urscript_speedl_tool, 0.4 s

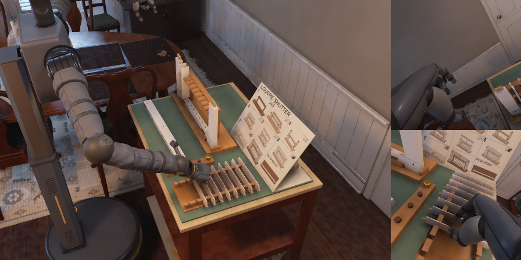R -7 1112 1070, -15 94 31, 93 3 36, 6, tips 15 32 124, 16 62 125, 7 43 74, -10 40 66, -22 39 60. L -238 698 1766, 31 94 15, -84 35 -41, 43, tips 15 -7 124, 15 -86 125, 6 -43 74, -10 -40 66, -22 -39 59. Base. Camera 1191, -1 63 78, 100 1 0

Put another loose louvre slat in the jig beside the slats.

speedl(in_tool([-0.018, 0.000, 0.053, 0.00, 0.00, 0.00]), a=5) # right
rq_move(239) # right
set_thumb([0.000, 0.000, 0.000]) # right
set_index([0.000, 0.000, 0.000]) # right
set_middle([0.000, 0.000, 0.000]) # right
set_ring([0.000, 0.000, 0.000]) # right
set_little([0.000, 0.000, 0.000]) # right
speedl(in_tool([0.000, 0.000, 0.000, 0.00, 0.00, 0.00]), a=5) # left
rq_move(140) # left
set_thumb([0.000, 0.000, 0.000]) # left
set_index([0.000, 0.000, 0.000]) # left
set_middle([0.000, 0.000, 0.000]) # left
set_ring([0.000, 0.000, 0.000]) # left
set_little([0.000, 0.000, 0.000]) # left
set_base([0.000, 0.000, 0.000])
